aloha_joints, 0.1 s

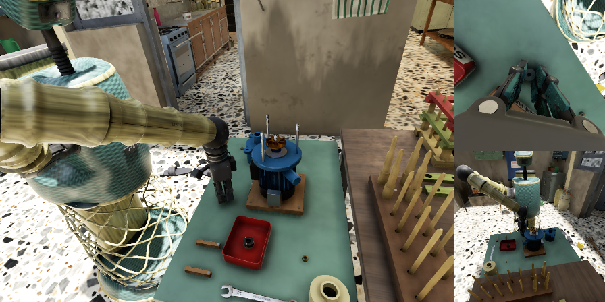R joints 126 24 52 123 -71 -56 42, 569 -9 33, 0 0 -100, -65 76 0, 19. Torso joints 448. Camera 891 -493 597, -42 71 -57, 89 43 -13
[2.197, 0.417, 0.902, 2.149, -1.231, -0.978, 0.726, 0.17, 0.448]

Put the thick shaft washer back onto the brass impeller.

[2.248, 0.447, 0.952, 2.141, -1.153, -1.046, 0.680, 0.10, 0.449]
